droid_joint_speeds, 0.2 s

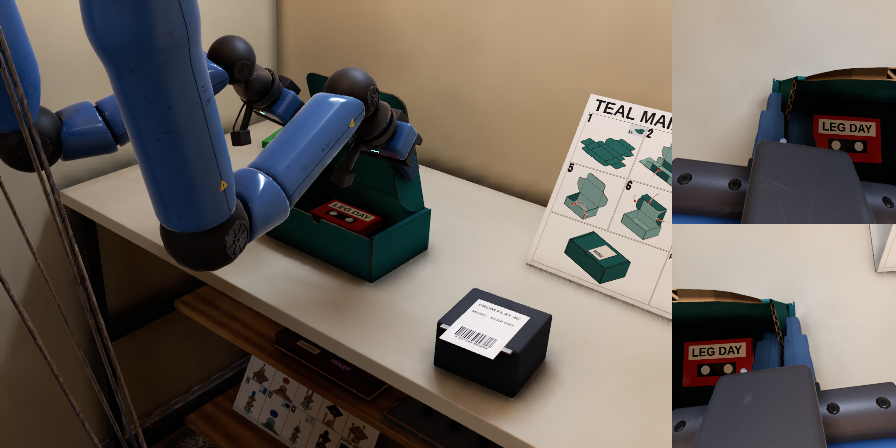R joints -15 7 103 -5 -66 4, 608 -89 170, 68 11 -73, 19 -98 3, 7. L joints -14 2 108 -13 -68 15, 585 135 171, 69 4 -72, 2 -100 -3, 7. Torso joints 753. Base. Camera -283 -876 680, 61 65 -46, 74 -68 2

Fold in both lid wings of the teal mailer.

[-0.28, -0.25, 0.03, -0.68, 0.49, 1.23, 1.00, -0.33, -0.21, -0.04, -0.73, 0.38, 1.24, 1.00, 0.000, 0.000, 0.000, 0.00]
